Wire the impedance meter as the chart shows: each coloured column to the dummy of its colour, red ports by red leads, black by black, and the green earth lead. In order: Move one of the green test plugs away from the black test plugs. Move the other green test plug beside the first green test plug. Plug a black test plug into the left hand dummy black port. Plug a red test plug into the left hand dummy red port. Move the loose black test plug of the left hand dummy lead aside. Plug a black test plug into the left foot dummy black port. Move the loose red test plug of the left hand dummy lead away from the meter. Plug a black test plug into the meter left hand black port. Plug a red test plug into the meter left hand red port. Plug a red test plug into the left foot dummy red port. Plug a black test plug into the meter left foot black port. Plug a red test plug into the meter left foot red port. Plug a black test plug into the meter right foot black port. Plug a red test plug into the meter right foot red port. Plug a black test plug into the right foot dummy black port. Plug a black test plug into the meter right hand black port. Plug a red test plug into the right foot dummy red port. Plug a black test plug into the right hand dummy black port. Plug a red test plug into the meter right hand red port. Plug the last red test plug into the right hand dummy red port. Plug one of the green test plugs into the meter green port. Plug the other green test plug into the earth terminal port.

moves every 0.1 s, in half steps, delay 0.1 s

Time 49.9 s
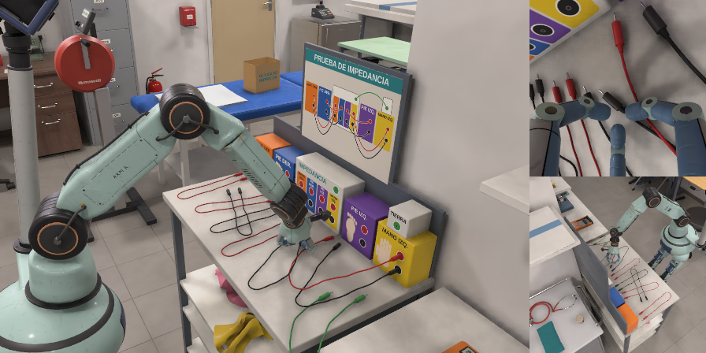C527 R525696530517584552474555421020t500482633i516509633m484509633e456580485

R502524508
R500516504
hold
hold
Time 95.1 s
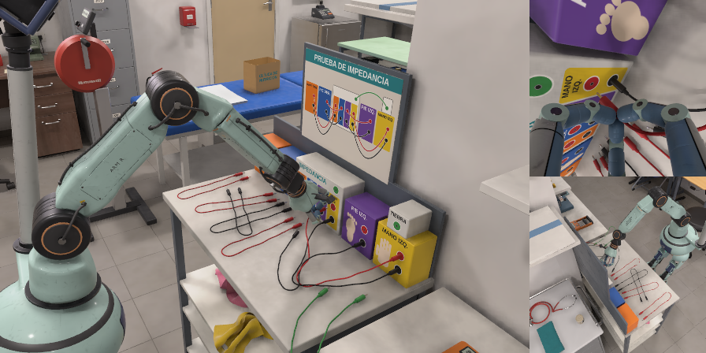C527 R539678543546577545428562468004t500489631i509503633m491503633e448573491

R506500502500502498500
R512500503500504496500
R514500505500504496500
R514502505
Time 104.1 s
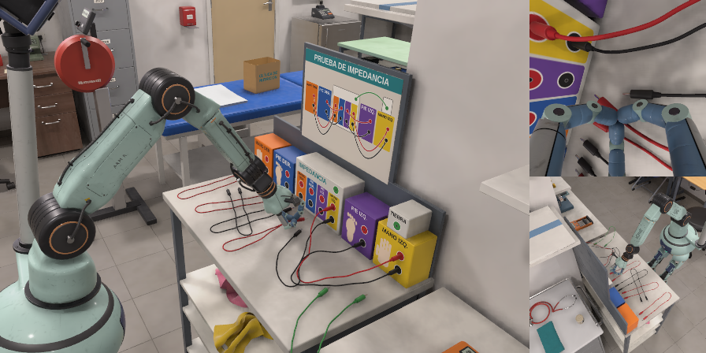C527 R523692551556581518423559475003t500491631i508503632m491504632e443575504

R498496496i497500499m503499499
R495472476502498500500
R492444452502496500500
R491430431498498496500m504499498
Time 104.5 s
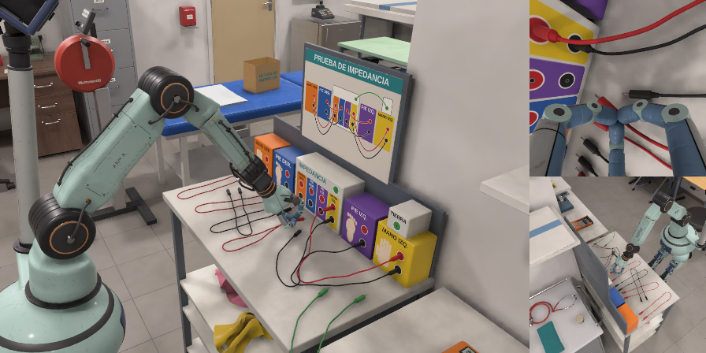C527 R522688548556581519423559475003t500491631i508503632m491504633e440570500

R494430426496498494500
R501448438500498496500t500501500i496499498
R506468454506498500500i495499497m505499497
R512478463510496503500i496499498m504499498
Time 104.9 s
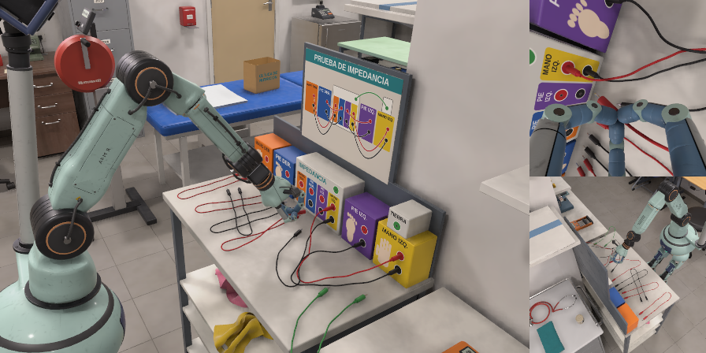C527 R522675534558579521426561474002t500491631i508503633m491504633e433562490

R510478462510496503500
R510478460508496502500
R531480447504496500500
R557482433500496496500
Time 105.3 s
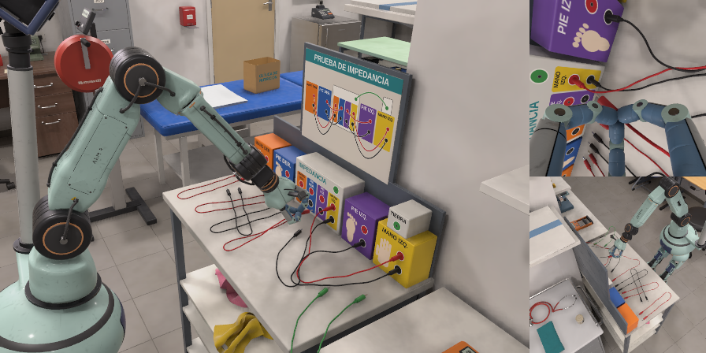C527 R525670526556578528426562475002t500491631i508503633m491504633e432559484

R580500432500494494500
R591518445502492494500
R590532462502492496500
R583538478502494498500m505499497
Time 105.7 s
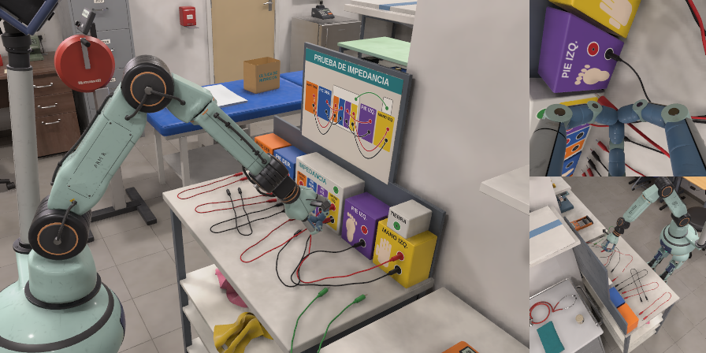C527 R542671512557576532429565473002t500491631i508503633m491504633e444567480

R570536496500496498500t500501500i495498497
R554528507500498498500t500502499m506498496
R530516510i494498496
R512504505t500502499i493497496m507497496
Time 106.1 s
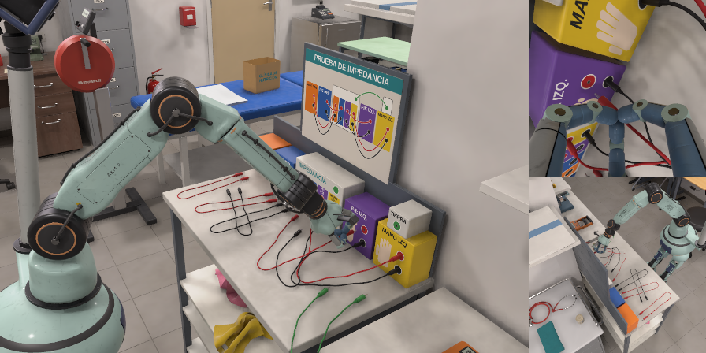C527 R556678512556575534430565471002t500492631i508503633m491504633e454576480

R502498502500500500500i494498496m506498496
Rt500501500i495498497m505498497
R500500500
hold
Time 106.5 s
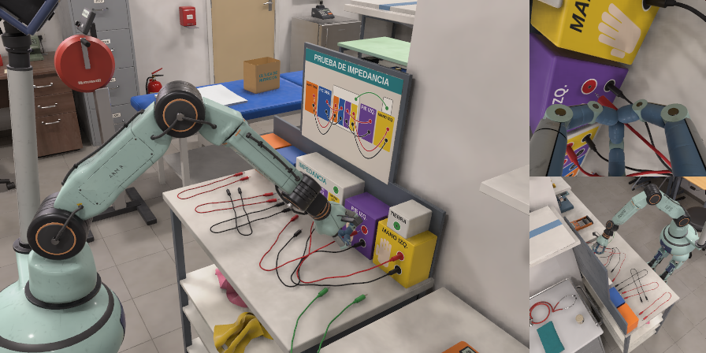C527 R556678512556575534430565471002t500492631i508503633m491503633e454576480

hold
R506498502502498500500
R514498505506496502500
R516500503506494502500
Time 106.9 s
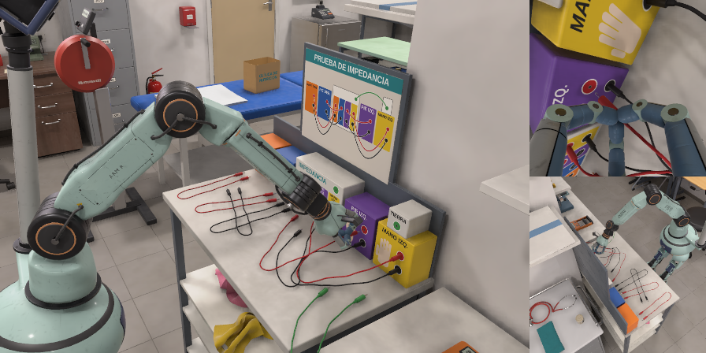C527 R557678512556575535430566471002t500492631i508503633m491503633e455577480

R514502503506494502500
R510504506
R509504510
R508502508
